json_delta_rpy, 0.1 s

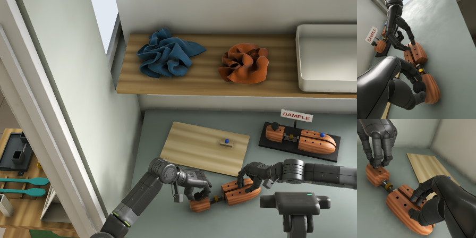R 467 133 55, -17 37 -91, 69 71 16, 13, tips 15 32 124, 24 61 125, 6 61 125, -10 40 66, -21 39 60. L 409 295 76, -1 0 -100, -41 91 0, 24, tips 17 -27 124, 24 -66 125, 6 -67 125, -10 -40 59, -22 -40 53. Base. Camera -465 142 1580, 62 13 -77, 11 -99 -8

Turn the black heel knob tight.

{"right": {"grip": 0.19}, "left": {"position": {"x": -0.5, "y": 0.3, "z": 0.0}, "rotation": {"roll": 0.0, "pitch": 0.2, "yaw": 10.5}, "grip": 0.29}}
